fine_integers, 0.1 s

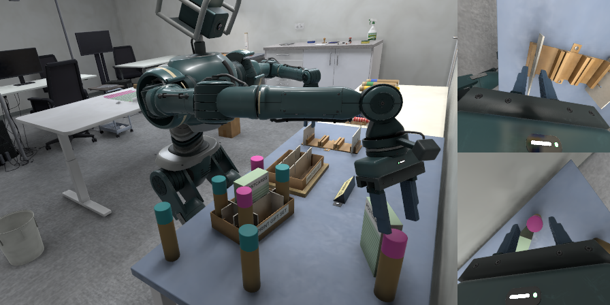R 692 -292 187, 29 -17 -94, -50 -87 0, 59. L 272 401 87, 0 -1 -100, 100 -1 0, 24. Base. Camera 708 -789 527, -55 73 -41, 82 57 -8
69224,-29198,18677,29118,-7776,5072,5949,27160,40051,8666,22267,22101,-55,2385,0,0,0

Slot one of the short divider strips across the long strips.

69232,-29199,18669,29116,-7774,5070,5949,27162,40055,7067,22226,22136,-116,2385,-13,-4,0
